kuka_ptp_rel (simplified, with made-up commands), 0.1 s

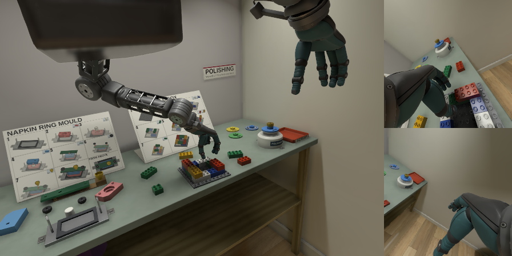R joints 85 51 -97 142 42 -88 94, 389 -113 354, 0 0 -100, 100 0 0, 96, tips 15 -12 123, 21 106 124, 4 106 125, -13 107 122. L joints -17 49 -36 121 -11 -59 72, 335 244 71, 0 -1 -100, -99 -16 0, 46, tips 15 -16 124, 23 -77 125, 7 -77 125, -10 -40 66. Torso joints 610. Base. Camera -63 -375 430, 45 84 -32, 86 -50 -9

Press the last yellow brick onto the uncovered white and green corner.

R: PTP_REL {A1 0.13, A2 -0.01, A3 0.15, A4 0.00, A5 0.24, A6 -0.06, A7 -0.05}
L: PTP_REL {A1 -1.05, A2 0.60, A3 1.15, A4 0.51, A5 -0.20, A6 -1.89, A7 3.25}
SET_torso({t1 -1.2})
